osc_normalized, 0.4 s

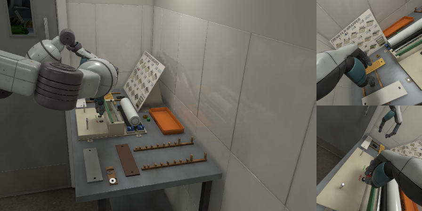R 642 155 897, 0 0 -100, 0 100 0, 6, tips 21 44 153, 33 69 154, 9 71 154. L 623 474 971, 0 0 -100, -100 -1 0, 41, tips 21 -28 153, 33 -89 154, 9 -89 154. Base. Camera 523 -1140 1476, 28 88 -39, 96 -28 5

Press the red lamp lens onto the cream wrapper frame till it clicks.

[0.003, 0.046, -0.147, 0.001, -0.006, 0.020, 1.00, 0.000, 0.000, 0.000, 0.000, 0.000, 0.000, 0.000, 0.000, 0.000, 0.000, 0.000, 0.000, 0.000, 0.000, 0.000, 0.32, 0.000, 0.000, 0.000, 0.000, 0.000, 0.000, 0.000, 0.000, 0.000, 0.000, 0.000, 0.000]
